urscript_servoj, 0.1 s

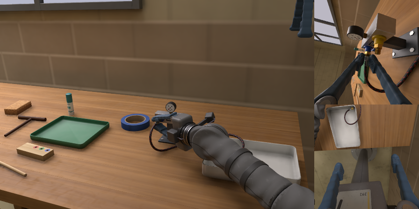R joints 118 33 -74 118 -101 131 -137, 327 -94 375, 0 0 -100, 5 -100 0, 124. L joints 37 21 -47 85 -155 20 -79, 723 -12 86, 77 -62 -15, -18 1 -98, 12. Camera 446 814 485, 30 -88 -36, -95 -31 -3
servoj([2.0566, 0.5704, -1.2880, 2.0641, -1.7639, 2.2870, -2.3880]) # right
rq_move(0) # right
servoj([0.6500, 0.3579, -0.8270, 1.4878, -2.7076, 0.3409, -1.3770]) # left
rq_move(231) # left

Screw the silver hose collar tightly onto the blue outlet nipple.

servoj([2.0566, 0.5704, -1.2886, 2.0636, -1.7643, 2.2869, -2.3891]) # right
servoj([0.6571, 0.3571, -0.8307, 1.4852, -2.7089, 0.3521, -1.3795]) # left
rq_move(210) # left
